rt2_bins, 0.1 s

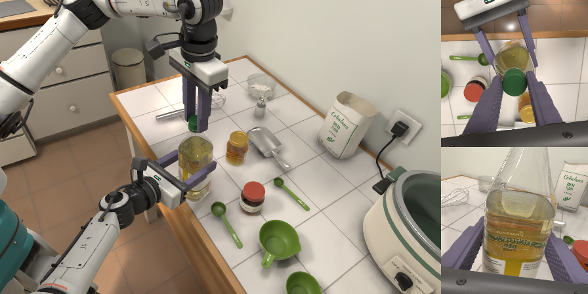R 462 379 132, 45 87 -20, 89 -46 0, 76. L 455 365 273, -1 0 -100, -79 62 0, 35. Camera 577 -125 721, -8 69 -72, 98 20 7

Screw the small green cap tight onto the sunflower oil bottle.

0 128 128 128 128 128 128 122 128 128 128 128 127 106 204
